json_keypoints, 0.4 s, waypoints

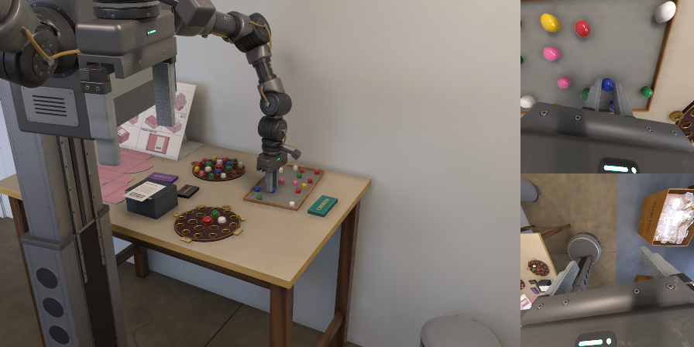R 413 -479 591, 0 0 -100, 0 -100 0, 110. L 277 540 25, 1 0 -100, -35 -94 0, 21. Base. Camera 687 -928 779, -27 87 -42, 96 30 0
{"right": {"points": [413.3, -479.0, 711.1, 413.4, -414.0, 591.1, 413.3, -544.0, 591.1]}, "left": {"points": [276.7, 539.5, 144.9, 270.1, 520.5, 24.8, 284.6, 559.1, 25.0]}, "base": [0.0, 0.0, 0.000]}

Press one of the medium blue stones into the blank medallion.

{"right": {"points": [413.5, -479.5, 711.6, 413.6, -414.5, 591.6, 413.5, -544.5, 591.6]}, "left": {"points": [273.2, 528.7, 169.4, 269.9, 519.3, 49.4, 277.0, 537.9, 49.4]}, "base": [0.1, 0.0, 0.000]}
